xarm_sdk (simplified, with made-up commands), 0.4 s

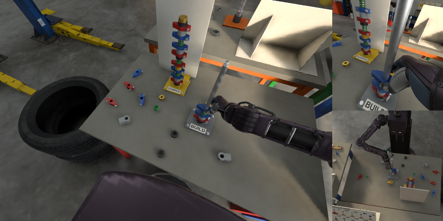R 464 2 844, -1 50 -87, 100 3 0, 13, tips 13 22 104, 13 56 105, 5 38 53, -9 36 47, -18 35 43. Base. Head 24 59. Camera 113 26 1335, 47 22 -85, 41 -91 0
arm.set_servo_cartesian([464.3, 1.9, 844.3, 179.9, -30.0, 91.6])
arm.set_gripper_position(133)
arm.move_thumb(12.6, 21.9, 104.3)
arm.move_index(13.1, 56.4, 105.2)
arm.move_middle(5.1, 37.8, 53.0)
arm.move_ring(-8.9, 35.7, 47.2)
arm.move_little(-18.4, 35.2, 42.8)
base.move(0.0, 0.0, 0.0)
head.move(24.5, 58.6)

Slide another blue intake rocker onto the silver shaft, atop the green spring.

arm.set_servo_cartesian([464.3, 2.5, 848.3, 179.9, -29.9, 91.6])
arm.set_gripper_position(168)
arm.move_thumb(12.6, 18.6, 104.3)
arm.move_index(12.9, 60.0, 105.2)
arm.move_middle(5.1, 37.8, 52.9)
arm.move_ring(-8.6, 35.6, 47.0)
arm.move_little(-18.1, 35.3, 42.8)
